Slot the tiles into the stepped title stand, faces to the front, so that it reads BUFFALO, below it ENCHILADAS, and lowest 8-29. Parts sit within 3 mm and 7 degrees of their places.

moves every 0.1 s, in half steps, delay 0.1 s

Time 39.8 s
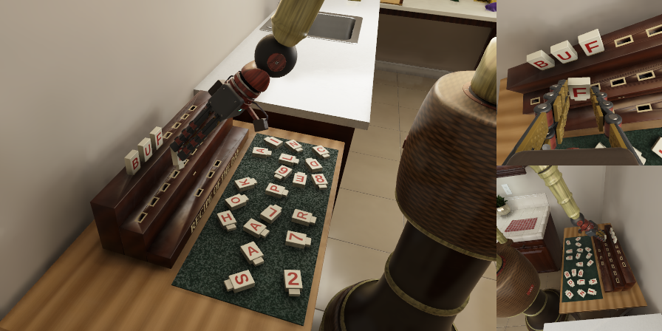C536 R468618421436576498536533588032e561471429

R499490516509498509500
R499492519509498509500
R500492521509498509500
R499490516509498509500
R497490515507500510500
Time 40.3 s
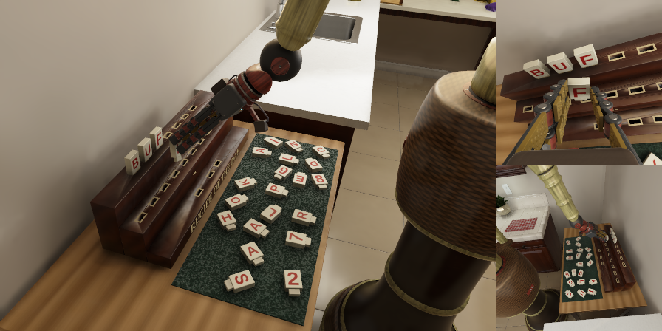C536 R466617426430571503532528591032e561471429

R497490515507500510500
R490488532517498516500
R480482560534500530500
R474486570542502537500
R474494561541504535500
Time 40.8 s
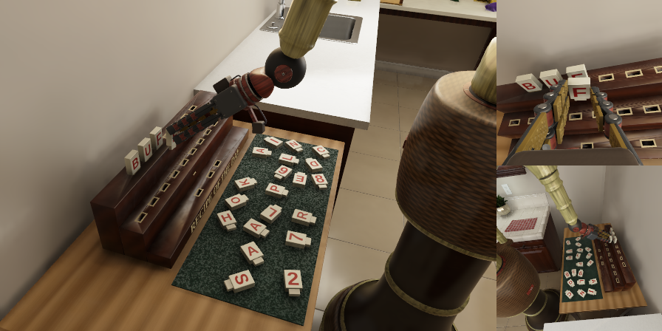C536 R463614434420559512527518595032e558475430

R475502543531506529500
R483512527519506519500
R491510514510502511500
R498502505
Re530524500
